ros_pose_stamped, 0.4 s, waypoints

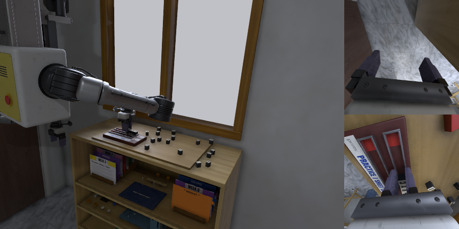R 447 -95 858, 0 0 -100, 99 13 0, 19. L 277 353 694, 0 0 -100, 0 -100 0, 94. Base. Camera -394 -975 1326, 79 54 -29, 58 -81 6
right_pose: {position: {x: 0.4470, y: -0.0951, z: 0.8584}, orientation: {x: -0.659, y: -0.752, z: 0.002, w: 0.001}}
right_gripper: {position: 0.0189}
left_pose: {position: {x: 0.2774, y: 0.3527, z: 0.6939}, orientation: {x: -1.000, y: 0.000, z: 0.000, w: 0.000}}
left_gripper: {position: 0.0940}
base: {forward: 0.0000, left: 0.0000, turn_left: 0.000}

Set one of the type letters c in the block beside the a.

right_pose: {position: {x: 0.4470, y: -0.0968, z: 0.8562}, orientation: {x: -0.658, y: -0.753, z: -0.002, w: -0.001}}
right_gripper: {position: 0.0339}
left_pose: {position: {x: 0.2777, y: 0.3525, z: 0.6937}, orientation: {x: -1.000, y: 0.000, z: 0.000, w: 0.000}}
